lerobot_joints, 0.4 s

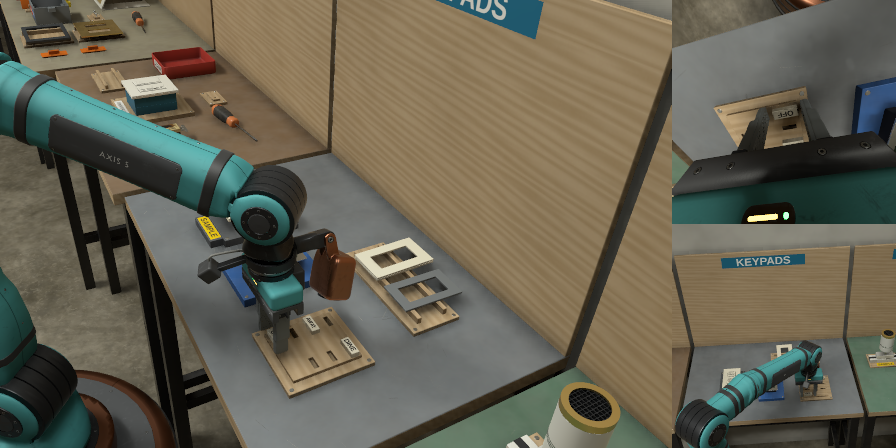R joints 57 -11 118 0 73 -40, 318 -396 30, 0 0 -100, 29 96 0, 45. Camera -109 -909 670, 61 57 -55, 70 -71 4
{"j1.pos": 57.0, "j2.pos": -10.9, "j3.pos": 118.0, "j4.pos": 0.1, "j5.pos": 72.7, "j6.pos": -40.2, "grip.pos": 41}

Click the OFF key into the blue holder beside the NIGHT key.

{"j1.pos": 56.9, "j2.pos": -10.9, "j3.pos": 118.0, "j4.pos": 0.0, "j5.pos": 72.7, "j6.pos": -40.1, "grip.pos": 21}
